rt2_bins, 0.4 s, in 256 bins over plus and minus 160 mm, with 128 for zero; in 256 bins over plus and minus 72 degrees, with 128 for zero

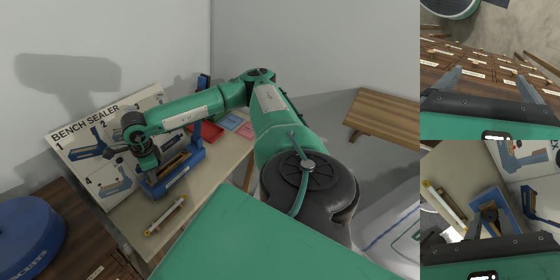R 497 -294 89, -1 0 -100, 91 -42 -1, 33. L 396 421 148, 0 0 -100, 0 100 0, 110. Base. Head -56 43. Camera 110 -69 631, 40 -61 -68, -83 -56 1

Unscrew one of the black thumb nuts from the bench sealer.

0 128 127 128 127 128 43 179 128 128 128 128 128 128 0 128 128 128 128 128
